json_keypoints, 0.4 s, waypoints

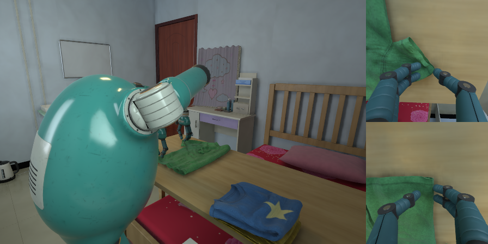R 317 143 853, 0 0 -100, -4 100 0, 25, tips 0 -22 145, 12 20 147, -12 20 147. L 593 248 853, 0 0 -100, -3 100 0, 24, tips 0 21 145, 12 -20 147, -12 -21 147. Base. Camera -276 -666 1273, 66 71 -24, 73 -68 1
{"right": {"points": [317.4, 142.6, 972.9, 318.3, 120.3, 852.9, 316.6, 164.9, 852.9], "thumb": [0.0, -21.5, 145.3], "index": [11.5, 20.3, 146.7], "middle": [-11.5, 20.1, 146.5]}, "left": {"points": [593.6, 247.5, 973.5, 592.6, 270.3, 853.6, 594.0, 225.9, 853.4], "thumb": [0.0, 21.1, 145.4], "index": [11.5, -20.0, 146.8], "middle": [-11.5, -20.7, 146.9]}, "base": [0.0, 0.0, 0.000]}

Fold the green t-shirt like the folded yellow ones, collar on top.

{"right": {"points": [317.0, 142.7, 959.5, 316.7, 120.9, 839.4, 315.4, 165.3, 839.5], "thumb": [0.0, -21.7, 144.9], "index": [11.5, 20.5, 146.1], "middle": [-11.5, 20.0, 146.3]}, "left": {"points": [592.7, 246.1, 957.7, 592.9, 269.4, 837.9, 594.3, 225.2, 837.5], "thumb": [0.0, 21.0, 145.4], "index": [11.5, -20.4, 147.1], "middle": [-11.5, -20.8, 146.8]}, "base": [-0.1, 0.0, 0.000]}
